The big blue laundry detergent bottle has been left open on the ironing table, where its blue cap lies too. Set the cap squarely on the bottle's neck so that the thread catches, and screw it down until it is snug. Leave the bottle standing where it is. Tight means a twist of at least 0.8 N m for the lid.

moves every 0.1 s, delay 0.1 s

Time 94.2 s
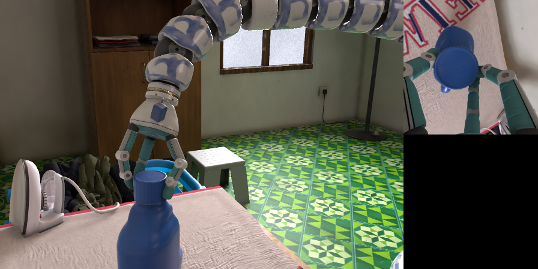C517 R474573408473587458411494545034t500442646i505508643m497508642e557499457

R507498505501531500500i477476474m519474477
R507498505501533501500
R508498504501533501500i478476475m518473478
R508498503501533501500
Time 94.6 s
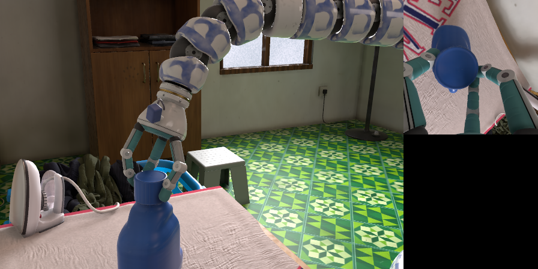C517 R476573410460587471434495575034t500442646i505507643m497508642e568505449

R509498502500533501500
R509498501500533501500t500543491i479476476m517473479
R509498500500533501500
R508498500501533501500
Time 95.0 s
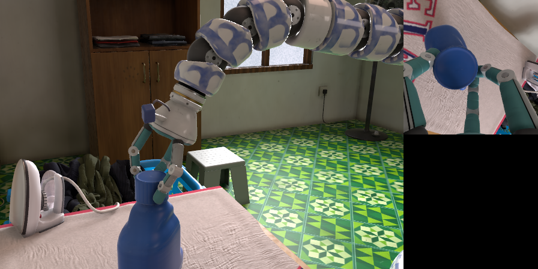C517 R478573411453587484460495591034t500441646i505507643m497507642e575512441

R508498499501533501500i480476477m515473480
R509499500501534500500
R509498498500533500500
R509499498500533500500t500543491i481476478m514472481
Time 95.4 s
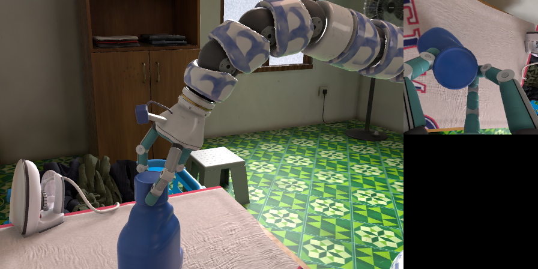C517 R481573411451587504499494600034t500441646i505507643m496507643e577517434

R507499497500532500500
R507499497500530500500
R506498498500525500500i482476479m512472482
R504498498500519500500
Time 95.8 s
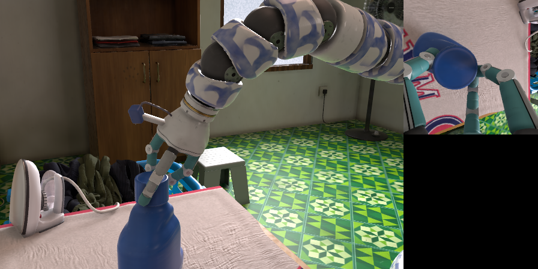C517 R482573411454587518528495596034t500441646i505506643m497507643e574514428

R503498499500513500500
R503498498500510500500t500543491i482475479
R503498498500509500500
R503498500500508500500
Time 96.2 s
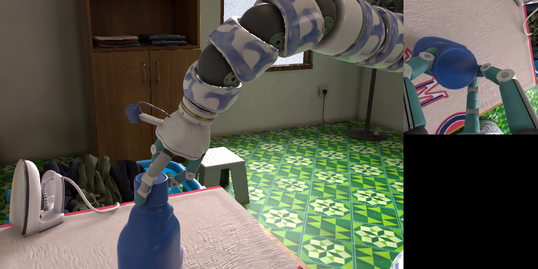C517 R483573410457587525543495590034t500440646i505506643m496506643e570509427

Ri483474479m511473483
R503498502
hold
R502498501500500500500
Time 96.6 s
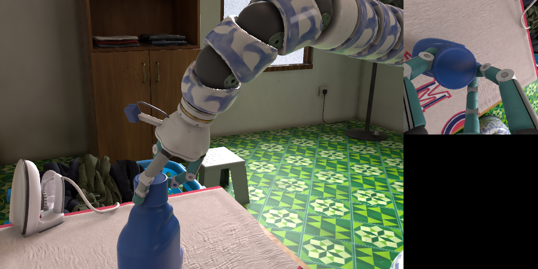C517 R484573410459587528548494588034t500440646i505505643m496506643e568507428

hold
hold
R502498500
Rt500523498i494487492m504487494
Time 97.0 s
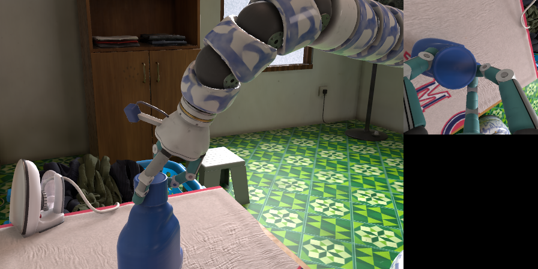C517 R483573411459587528548494588034t500440646i505505643m496506643e568508428

Rt500483497i509505499m491505499
Rt500479496
Rt500477494i509505499m491506499
Rt500487497i510506499m490507501
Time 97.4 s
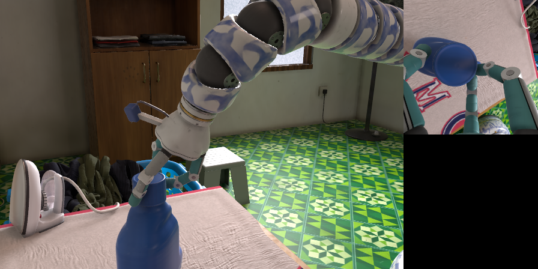C517 R484573410459587528548494588057t500421642i513509642m489510641e568507428

Rt500502502i507504502m495503503
Rt500510505i503501504m497499504
Rt500512505i498498504
Rt500509503i497497503m501497502
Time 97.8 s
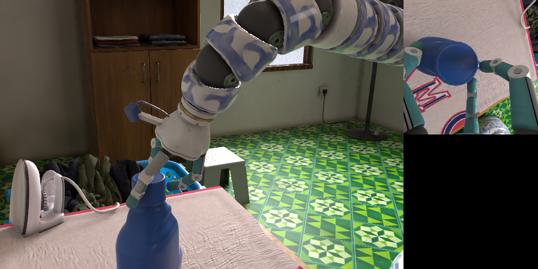C517 R484573410459587528548494588062t500425645i519512645m483511645e568507428

Ri498498501
hold
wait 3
R500499500500498500500
R500499500500495500500
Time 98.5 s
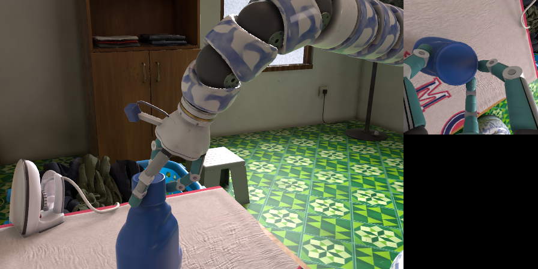C517 R483573410459587528547494588056t500430646i517510646m484510646e568507428

R500499501500493500500e511503495
R501499502500492500500
R501499503500492500500
R500500502500489501500e512511501
